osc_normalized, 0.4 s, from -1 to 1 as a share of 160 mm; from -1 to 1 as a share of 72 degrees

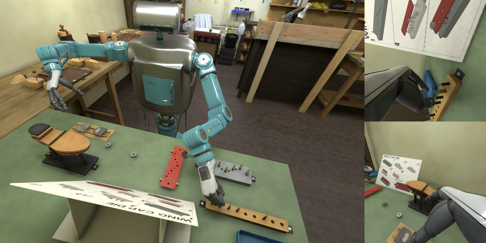R 492 -264 1045, -5 57 -82, 100 9 0, 96, tips 15 -12 123, 21 106 124, 4 106 125. L 679 429 928, 1 68 -74, -99 -8 -9, 9, tips 15 -30 124, 15 -64 126, 7 -44 74. Base. Camera 953 332 1478, -73 -16 -66, -26 97 6

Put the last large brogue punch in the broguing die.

[0.000, 0.000, 0.000, 0.000, 0.000, 0.000, -1.00, 0.000, 0.000, 0.000, 0.000, 0.000, 0.000, 0.000, 0.000, 0.000, 0.023, 0.007, -0.182, -0.001, -0.001, 0.002, 0.91, 0.000, -0.028, 0.000, 0.000, 0.031, 0.000, 0.000, 0.000, 0.000, 0.000, 0.000, 0.000]
